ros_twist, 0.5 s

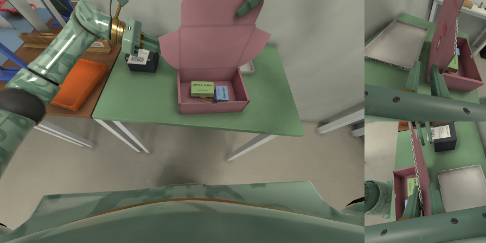R 600 -177 268, -1 67 -74, 100 0 -1, 16. L 625 48 148, 3 -91 -42, -100 -3 0, 20. Base. Camera 191 -3 452, 43 -2 -90, -5 -100 0

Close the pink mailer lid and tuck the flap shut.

right_twist: {linear: {x: 0.000, y: 0.000, z: 0.000}, angular: {x: 0.00, y: 0.00, z: 0.00}}
right_gripper: {position: 0.000}
left_twist: {linear: {x: -0.017, y: -0.010, z: -0.001}, angular: {x: 0.00, y: 0.00, z: -0.03}}
left_gripper: {position: 0.033}
cmd_vel: {linear: {x: 0.000, y: 0.000}, angular: {z: 0.000}}
